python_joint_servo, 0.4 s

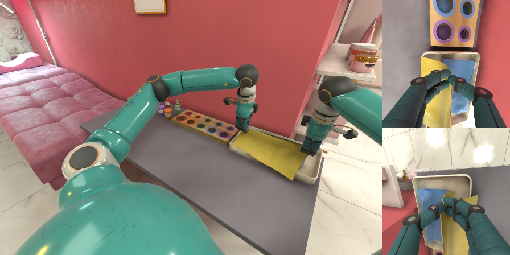R joints 129 69 -67 96 90 -95 -123, 607 -186 111, 29 0 -96, -96 1 -29, 0, tips 0 -10 146, 12 3 146, -12 3 147. L joints 138 48 -74 86 -90 94 68, 607 36 109, 29 0 -96, 96 -1 29, 0, tips 0 12 145, 12 0 146, -12 -1 145. Torso joints 251. Base. Camera 16 -157 503, 65 52 -55, 61 -79 -2
right.servo_j([2.259, 1.212, -1.175, 1.678, 1.578, -1.659, -2.153])
right.gripper.move(0.000)
right.move_thumb(0.000, -0.010, 0.146)
right.move_index(0.012, 0.003, 0.146)
right.move_middle(-0.012, 0.003, 0.147)
left.servo_j([2.402, 0.838, -1.295, 1.501, -1.573, 1.636, 1.183])
left.gripper.move(0.000)
left.move_thumb(0.000, 0.012, 0.145)
left.move_index(0.012, 0.000, 0.146)
left.move_middle(-0.012, -0.001, 0.145)
torso.move(0.251)
base.move(0.000, 0.000, 0.000)

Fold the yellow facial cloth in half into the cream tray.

right.servo_j([2.233, 1.165, -1.187, 1.580, 1.530, -1.621, -2.213])
right.move_thumb(0.000, 0.006, 0.139)
right.move_index(0.012, -0.006, 0.142)
right.move_middle(-0.012, -0.009, 0.141)
left.servo_j([2.376, 0.803, -1.311, 1.399, -1.610, 1.599, 1.119])
left.move_thumb(0.000, 0.000, 0.140)
left.move_index(0.012, 0.009, 0.141)
left.move_middle(-0.012, 0.006, 0.142)
